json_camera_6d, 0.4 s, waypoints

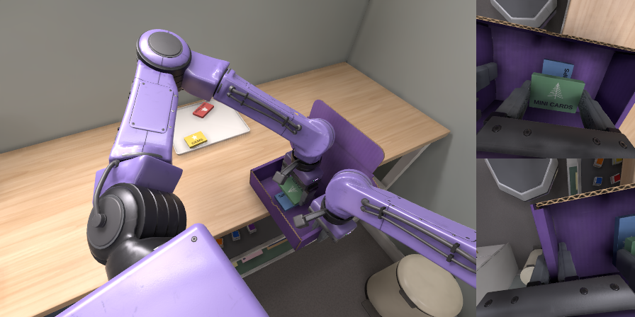R 215 198 605, 0 64 77, -47 -68 56, 13. L 161 86 655, -1 63 77, -48 -68 56, 79. Base. Head 53 50. Camera 1476, 0 -64 -77
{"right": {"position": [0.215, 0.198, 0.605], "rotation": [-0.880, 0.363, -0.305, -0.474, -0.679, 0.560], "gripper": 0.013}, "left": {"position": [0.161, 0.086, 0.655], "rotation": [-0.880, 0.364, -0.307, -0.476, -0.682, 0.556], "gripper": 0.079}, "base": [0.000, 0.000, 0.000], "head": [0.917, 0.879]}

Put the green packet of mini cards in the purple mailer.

{"right": {"position": [0.215, 0.198, 0.605], "rotation": [-0.881, 0.360, -0.307, -0.473, -0.678, 0.563], "gripper": 0.000}, "left": {"position": [0.162, 0.104, 0.675], "rotation": [-0.880, 0.366, -0.301, -0.474, -0.678, 0.561], "gripper": 0.074}, "base": [0.000, 0.000, 0.000], "head": [0.917, 0.879]}
